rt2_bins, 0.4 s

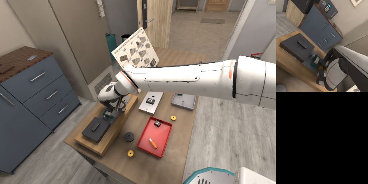R 787 -23 60, 2 -17 -98, 99 10 0, 6, tips 24 47 154, 26 85 157, 9 62 99, -14 58 88, -30 57 80. Base. Camera 444 241 581, 41 -58 -70, -85 -53 -7

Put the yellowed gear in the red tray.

0 128 128 133 128 128 128 255 128 132 126 128 125 126 128 129 124 128 129 124 128 129 126 128 128 128
